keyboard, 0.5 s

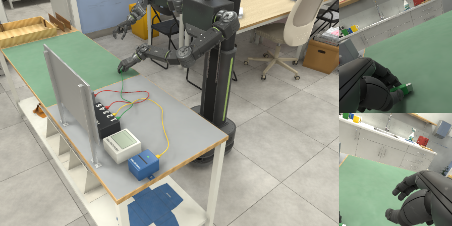R -298 729 1769, -13 90 -42, -95 -24 -20, 27, tips 13 33 104, 18 73 105, 3 73 106, -9 32 49, -18 32 45. L -291 899 1657, -42 89 16, 77 25 59, 4, tips 15 -42 101, 18 -58 107, 3 -59 107, -8 -32 49, -18 -32 46. Base. Camera 912, 0 60 80, 100 -1 0

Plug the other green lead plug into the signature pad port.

L> d11 r31 s16 i4 q2 l1 x4
